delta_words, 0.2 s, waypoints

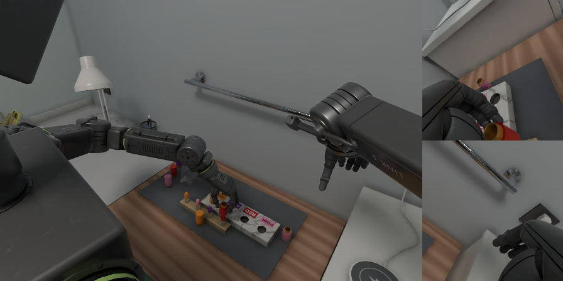R 247 345 409, 0 100 0, 72 0 70, 81, tips 13 -10 103, 18 89 104, 3 90 105, -11 90 102, -24 88 86. L 32 586 552, 0 100 -1, -96 0 27, 20, tips 13 -22 104, 19 -55 105, 5 -54 106, -8 -34 49, -18 -34 45. Base. Camera 1478, -1 54 84, 100 1 0

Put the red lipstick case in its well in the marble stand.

R right 0 tipaway 0 L right 55 down 24 away 12 tipaway 1 close 15t501485496i500506498m500508497r500499498l500500499 B500500500
